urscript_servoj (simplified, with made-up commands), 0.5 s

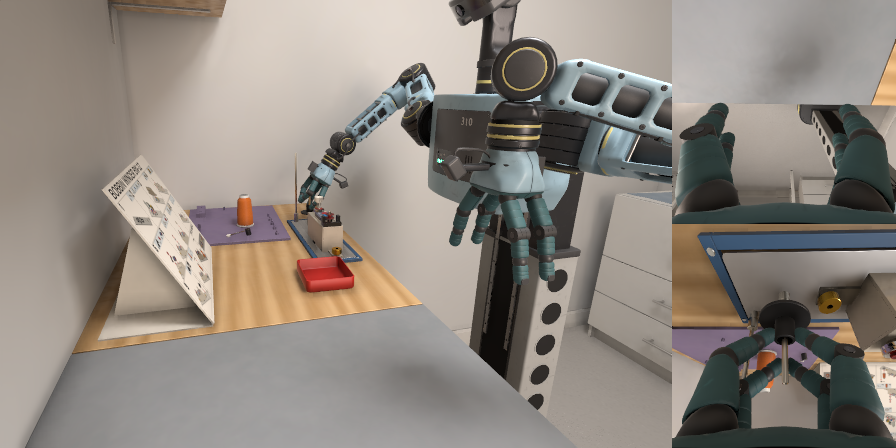R joints 43 128 -79 130 -91 18 98, 333 -486 86, 54 0 -84, 1 100 0, 16, tips 18 -15 131, 19 17 131, -19 6 128, -19 -5 128. L joints 100 103 -78 138 -75 106 -54, 285 359 220, 0 0 -100, 0 -100 0, 112, tips 19 66 131, 19 -66 131, -19 -66 131, -19 66 131. Torso joints 680. Base. Camera 641 776 406, -30 -91 -29, -95 30 2
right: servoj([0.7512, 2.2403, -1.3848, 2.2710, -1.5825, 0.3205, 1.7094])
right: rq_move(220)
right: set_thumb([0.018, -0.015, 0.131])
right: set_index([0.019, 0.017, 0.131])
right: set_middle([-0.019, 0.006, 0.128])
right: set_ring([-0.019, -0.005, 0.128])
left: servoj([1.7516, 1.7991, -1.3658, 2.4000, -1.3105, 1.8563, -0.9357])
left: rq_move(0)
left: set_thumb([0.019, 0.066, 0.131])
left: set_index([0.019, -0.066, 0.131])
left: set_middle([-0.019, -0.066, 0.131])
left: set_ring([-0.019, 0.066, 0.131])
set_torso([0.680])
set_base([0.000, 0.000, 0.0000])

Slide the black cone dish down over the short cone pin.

right: servoj([0.7377, 2.2246, -1.3933, 2.2660, -1.6365, 0.3049, 1.7570])
right: rq_move(254)
right: set_thumb([0.018, -0.003, 0.127])
right: set_index([0.019, -0.004, 0.122])
right: set_middle([-0.019, -0.002, 0.123])
right: set_ring([-0.019, 0.003, 0.123])
set_base([0.000, 0.000, -0.0002])
